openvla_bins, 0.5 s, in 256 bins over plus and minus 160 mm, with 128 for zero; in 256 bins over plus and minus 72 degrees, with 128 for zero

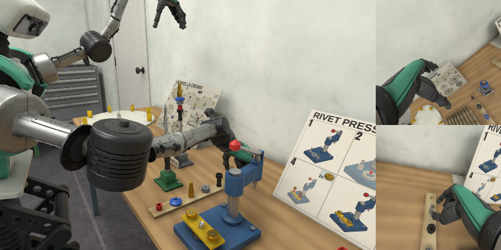R 154 138 817, -9 77 64, 97 -7 23, 15, tips 15 26 125, 15 68 126, 6 43 74, -10 40 66, -21 39 60. L -70 -385 937, 1 95 32, -90 15 -42, 96, tips 15 12 123, 21 -106 124, 4 -106 125, -13 -107 122, -28 -104 102. Base. Camera 468, -1 -95 -32

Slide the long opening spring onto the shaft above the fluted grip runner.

126 143 141 128 128 128 39 128 128 128 128 128 128 128 128 128 128 128 128 128 128 128 128 128 128 128 128 128 255 128 128 128 128 128 128 128 128 128 128 128 128 128 128 128 128 128 128
